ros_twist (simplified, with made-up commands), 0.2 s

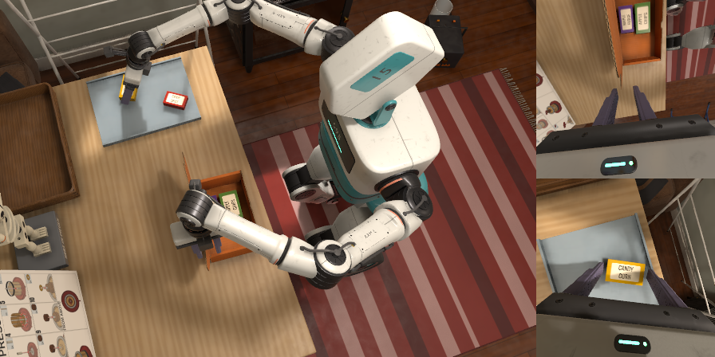R 638 -480 31, 31 -14 -94, -40 -92 0, 102. L 545 175 260, -1 11 -99, -100 3 2, 36. Base. Camera 547 502 1588, -14 -32 -93, -95 32 4

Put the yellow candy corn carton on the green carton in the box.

right_twist: {linear: {x: 0.000, y: 0.000, z: 0.000}, angular: {x: 0.00, y: 0.00, z: 0.00}}
right_gripper: {position: 0.081}
left_twist: {linear: {x: 0.000, y: 0.000, z: 0.000}, angular: {x: 0.00, y: 0.00, z: 0.00}}
left_gripper: {position: 0.036}
cmd_vel: {linear: {x: 0.000, y: 0.000}, angular: {z: 0.00}}
